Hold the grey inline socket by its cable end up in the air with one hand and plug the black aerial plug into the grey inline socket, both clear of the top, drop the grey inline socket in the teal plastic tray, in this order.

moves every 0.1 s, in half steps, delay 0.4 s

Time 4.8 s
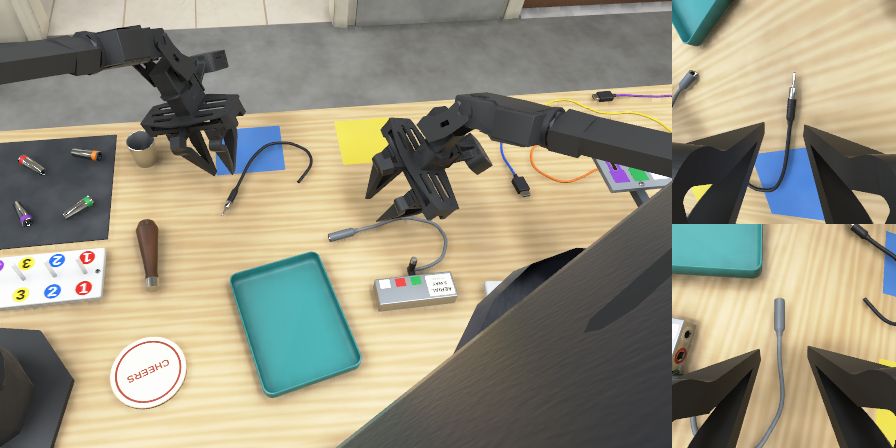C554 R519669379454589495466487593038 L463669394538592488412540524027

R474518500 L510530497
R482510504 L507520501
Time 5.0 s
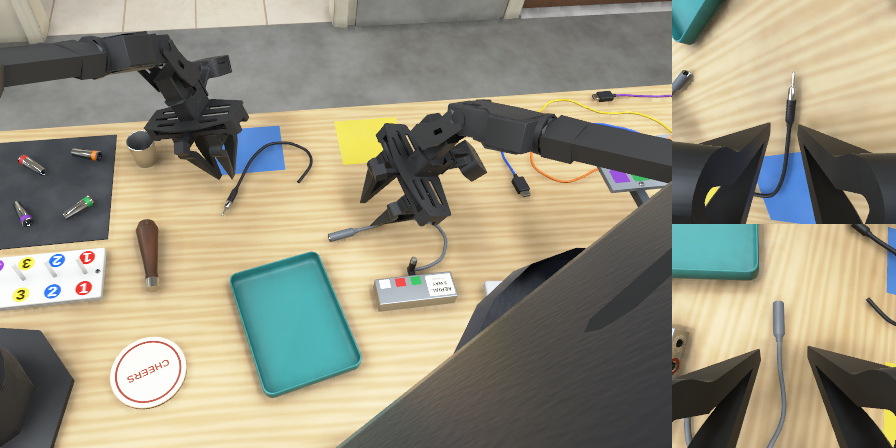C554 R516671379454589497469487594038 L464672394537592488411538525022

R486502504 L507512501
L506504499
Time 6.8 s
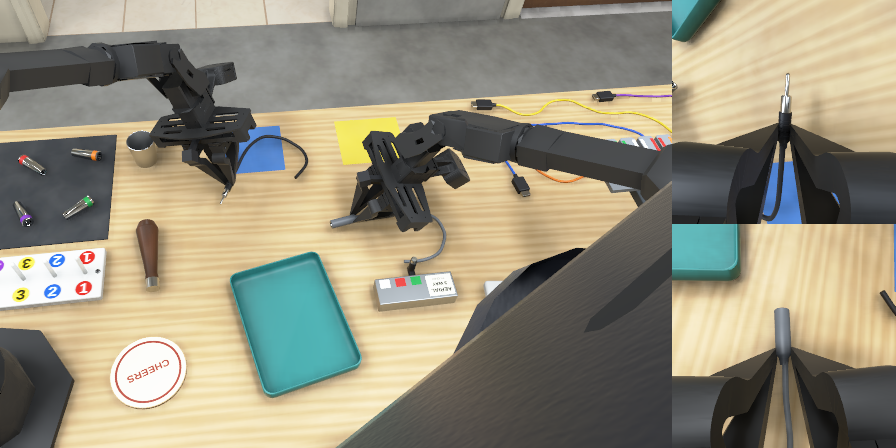C554 R513675382454589498471487595011 L466670393535593491409536520009

R498396499475534519500 L528416507516456492500
R498400496474536520500 L529418505516456492500
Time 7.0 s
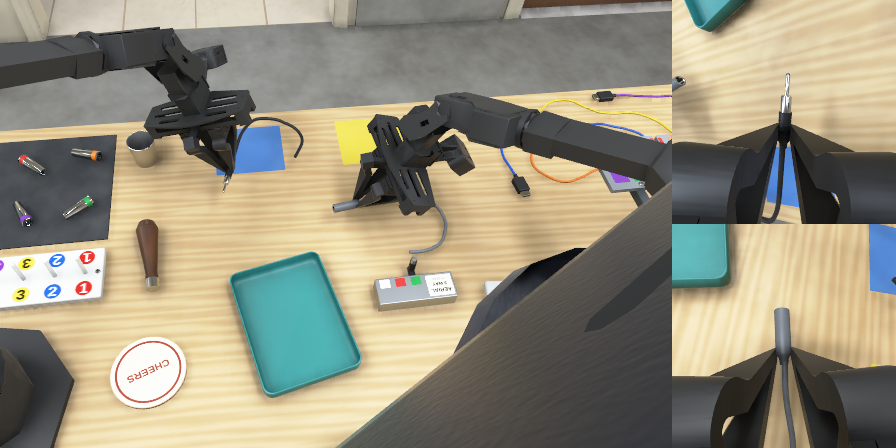C554 R513670385453588497475489596011 L466664393535594496407535509009

R499404494474536520500 L532418505516456492500
R500404490474536520500 L532422502515456494500
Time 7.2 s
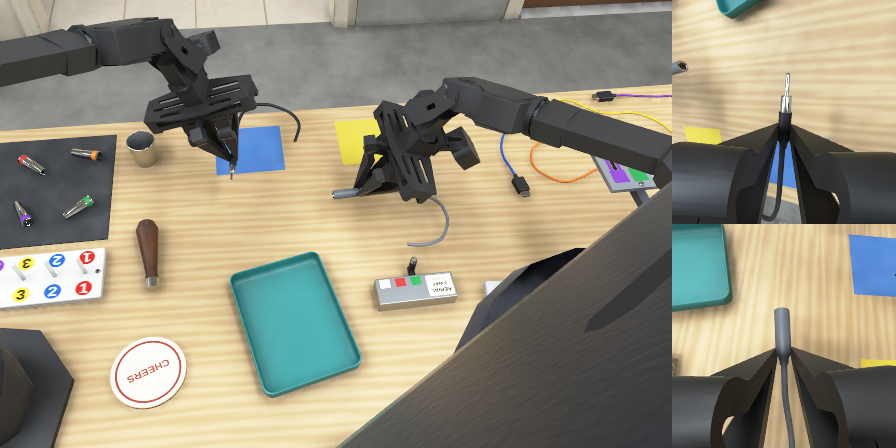C554 R513664385450586495483495598011 L468658393536593504407536497009

R501406488475536519500 L533422503514458496500
R502406484477536520500 L536428503514458496500
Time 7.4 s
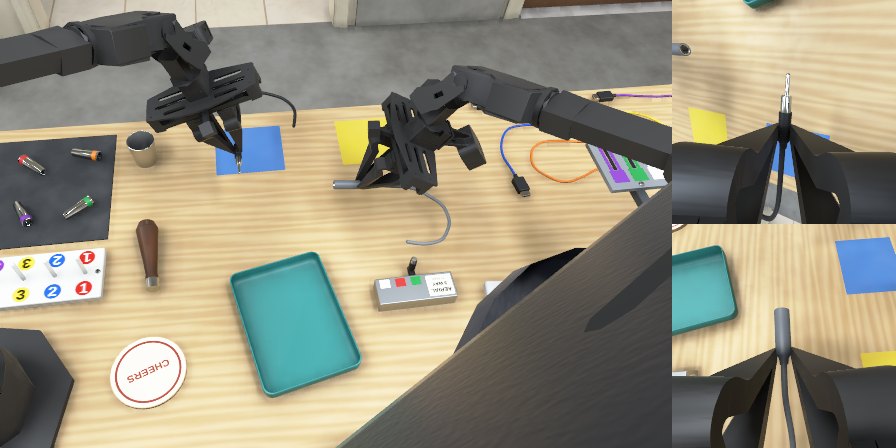C554 R513660384447584493493504600011 L470654394535593510408536485009

R503408480477536520500 L538434504512458497500
R504408472475536521500 L540434504512456497500
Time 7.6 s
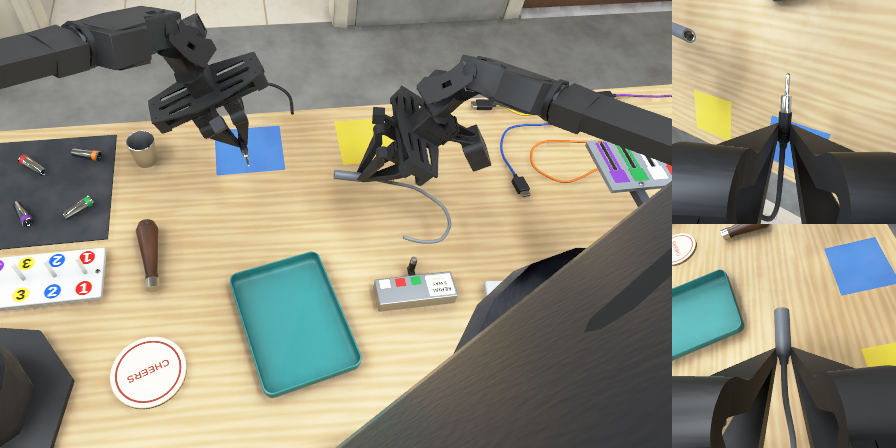C554 R513655384443582492504512599011 L472650393534593517411537473009

R505408468474536520500 L543434503512456497500
R503408467478532518500 L548436500511456499500
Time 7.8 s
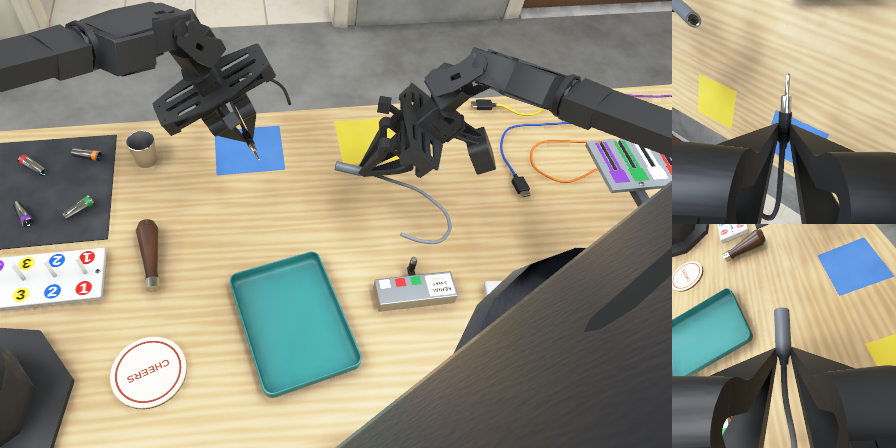C554 R513651383439579491513522597011 L474647393531592522416537461009

R500414467482526516500 L552438495510458497500
R493432477489516511500 L556442491510462497500
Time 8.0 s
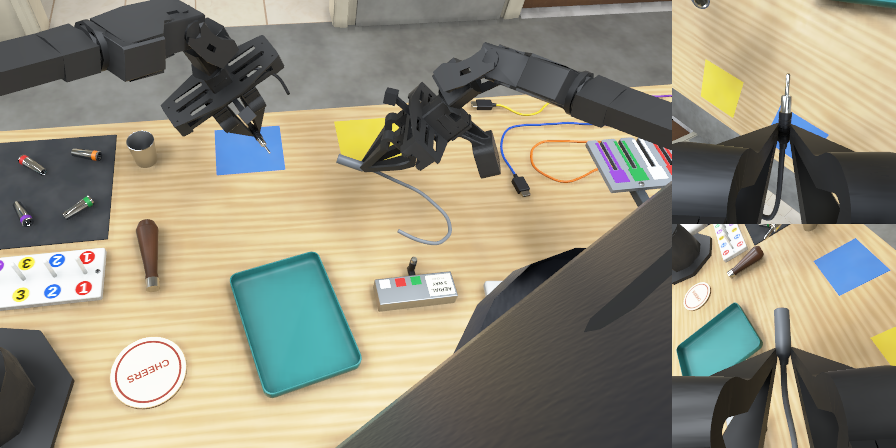C554 R513647381436576491522530593011 L477644393527592528422538451009

R484450488494508508500 L557450486510470497500
R487462497499504504500 L554464484508480499500
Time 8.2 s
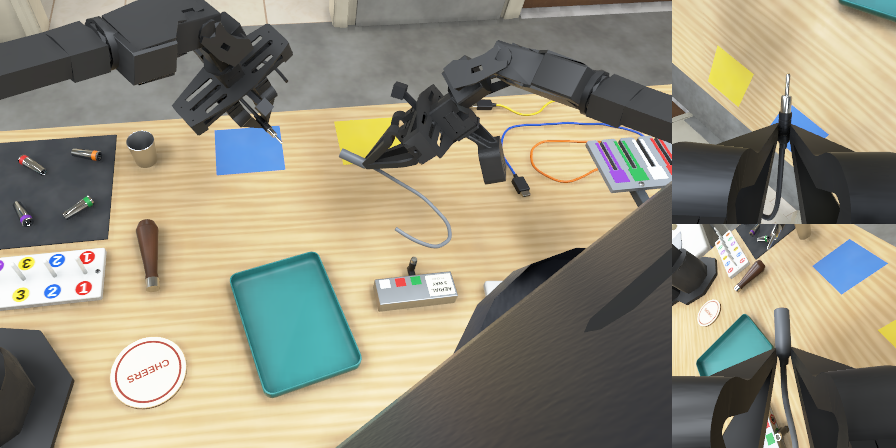C554 R514643379432573491531539587011 L480639393524591533429540441009

L546476483
L531482489
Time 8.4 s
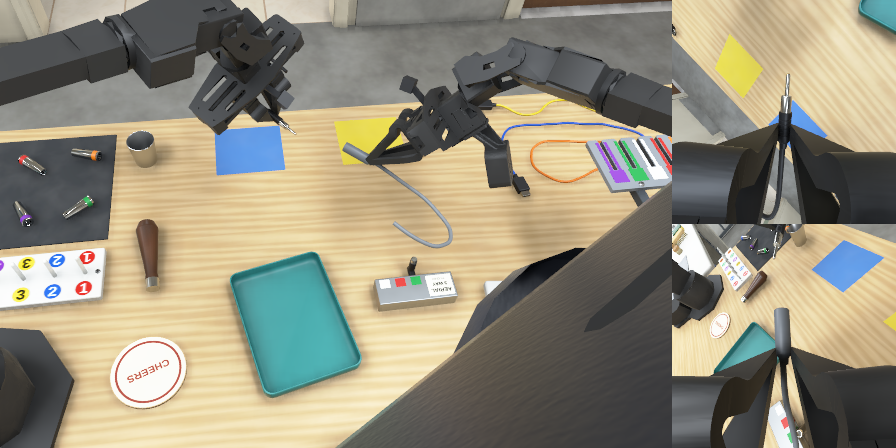C554 R514639377430571492537546581011 L483636392519591537438540433009

hold
hold
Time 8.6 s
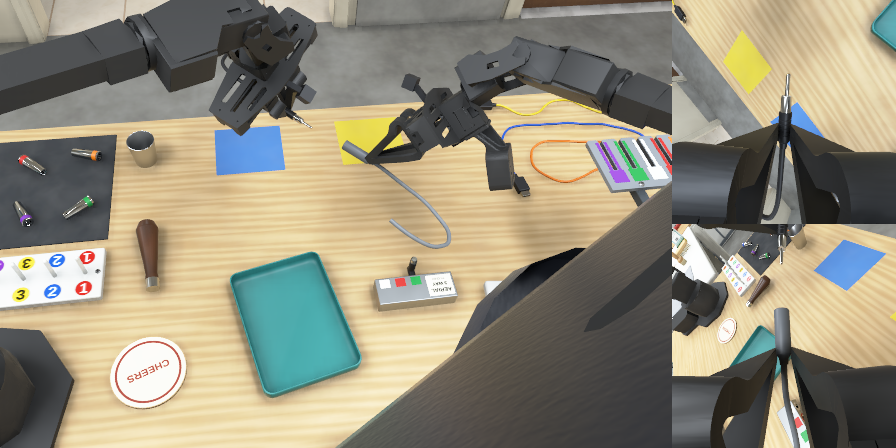C554 R514638375429570492539549578011 L488633391515590540446542427009

hold
hold
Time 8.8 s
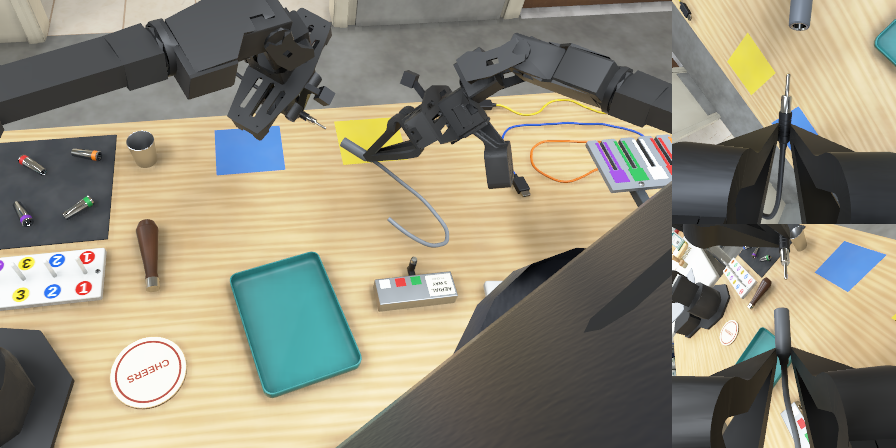C554 R513636375429570492540549578011 L492632389513590542448542425009

R491474498499502504500 L509482502504504498500
R491472498496504505500 L514482498505506497500
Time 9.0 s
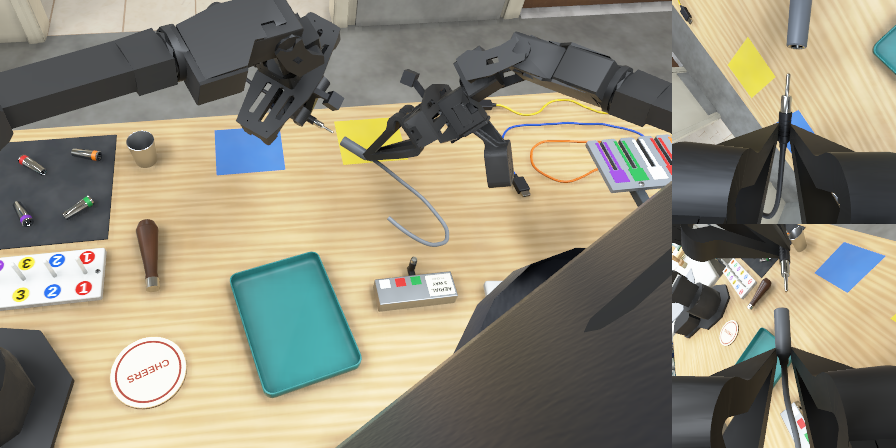C554 R513636375429570492540549578011 L493632388512590542448542426009

R490472497495506506500 L517482495505510497500
R490474497495506506500 L519480492505510497500
R488474499495506506500 L519480489504510498500
R487474497497506508500 L520480488502508497500
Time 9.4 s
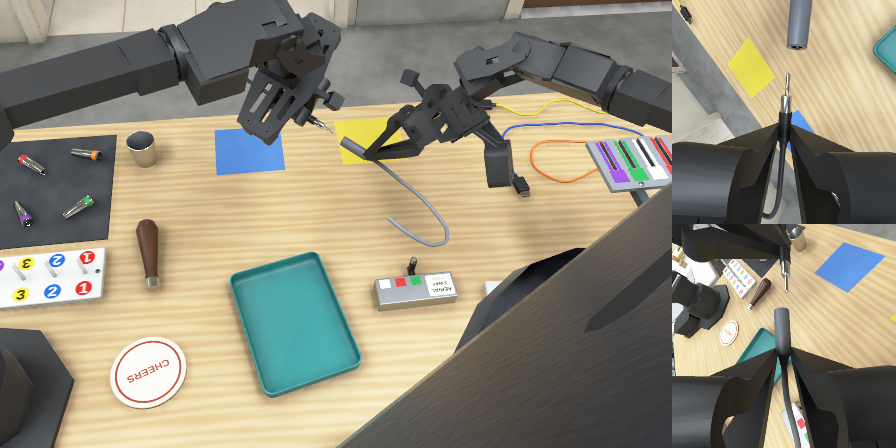C554 R513636375429570492540549577011 L493632388512590542448542426009

R486472499499506507500 L520480488504508495500
R486474499499506507500 L520480488502506494500
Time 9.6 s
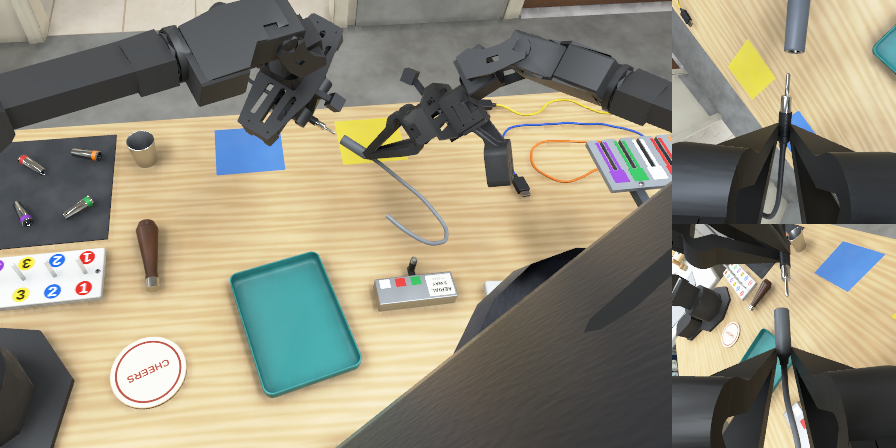C554 R513635375429570492541551576011 L494632388513590542446542427009

hold
hold
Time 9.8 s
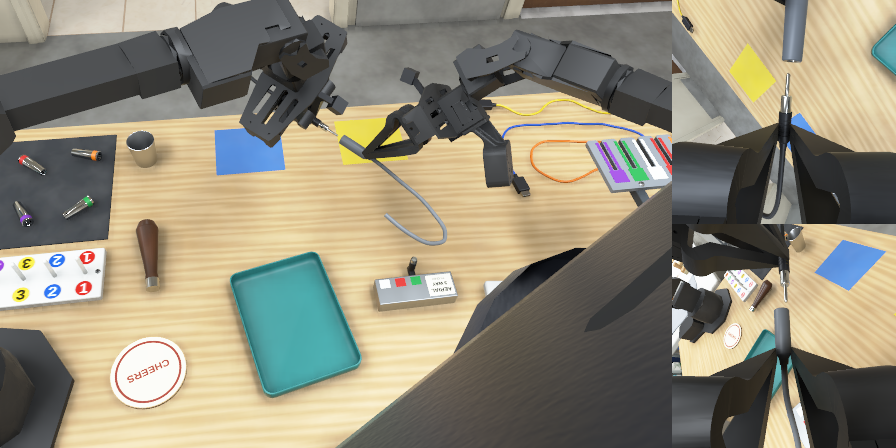C554 R513635375428569492542553574011 L495632387514590542444542428009

R493476499
L507480501504502495500
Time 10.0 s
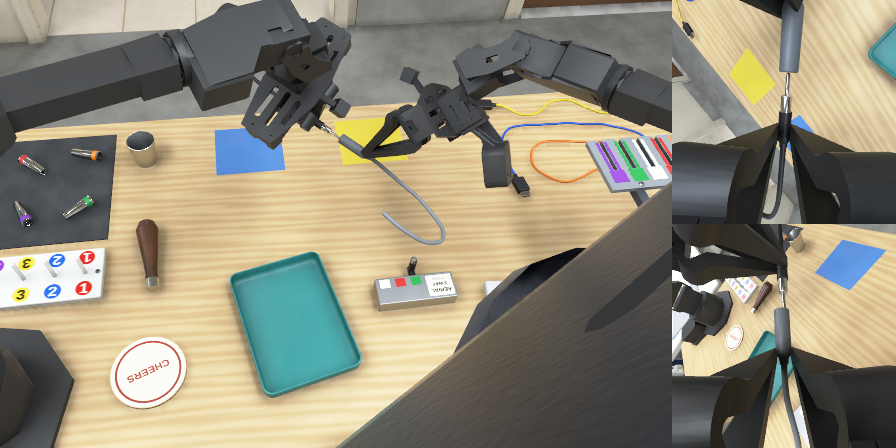C554 R512635375428569492543554573011 L496632386514590542443542430009

hold
R494478501 L510480500
